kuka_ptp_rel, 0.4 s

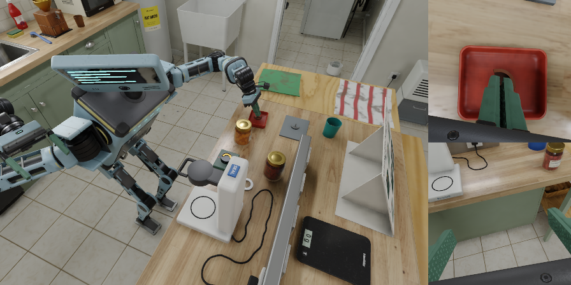R joints 135 121 -13 137 127 -99 -153, 181 -411 281, 84 -9 -53, -2 -99 13, 110. L joints 121 69 -73 111 -103 85 43, 555 371 43, 44 1 -90, 2 -100 0, 3. Torso joints 324. Base. Camera 829 -572 847, -33 60 -73, 87 49 0

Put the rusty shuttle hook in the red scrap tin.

R: PTP_REL {A1 -0.43, A2 -0.08, A3 0.57, A4 -0.24, A5 0.09, A6 -0.05, A7 0.08}
L: PTP_REL {A1 -0.03, A2 0.44, A3 -1.77, A4 0.39, A5 -0.61, A6 -1.67, A7 0.38}
L: GRIP(18.3)
SET_torso({t1 -1.5})
